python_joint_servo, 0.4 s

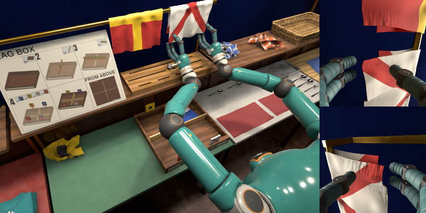R joints 96 46 -60 80 -35 -55 -79, 754 -128 1334, 85 0 53, 53 0 -85, 50, tips 0 -34 145, 12 33 147, -12 33 147. L joints 114 40 -89 74 -25 -67 -64, 754 60 1321, 84 0 54, -54 -1 84, 50, tips 0 34 145, 12 -33 147, -12 -33 147. Torso joints 451. Base. Camera -2 556 1795, 61 -35 -71, -48 -88 2
right.servo_j([1.679, 0.796, -1.046, 1.394, -0.613, -0.954, -1.379])
right.gripper.move(0.050)
right.move_thumb(0.000, -0.034, 0.145)
right.move_index(0.012, 0.033, 0.147)
right.move_middle(-0.012, 0.033, 0.147)
left.servo_j([1.983, 0.697, -1.559, 1.292, -0.438, -1.168, -1.118])
left.gripper.move(0.050)
left.move_thumb(0.000, 0.034, 0.145)
left.move_index(0.012, -0.033, 0.147)
left.move_middle(-0.012, -0.033, 0.147)
torso.move(0.451)
base.move(0.000, 0.000, 0.000)

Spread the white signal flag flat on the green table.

right.servo_j([1.684, 0.791, -1.044, 1.377, -0.611, -0.943, -1.378])
right.gripper.move(0.048)
right.move_thumb(0.000, -0.032, 0.145)
right.move_index(0.012, 0.031, 0.147)
right.move_middle(-0.012, 0.031, 0.147)
left.servo_j([1.984, 0.692, -1.557, 1.279, -0.435, -1.157, -1.116])
left.gripper.move(0.048)
left.move_thumb(0.000, 0.032, 0.145)
left.move_index(0.012, -0.030, 0.147)
left.move_middle(-0.012, -0.030, 0.147)
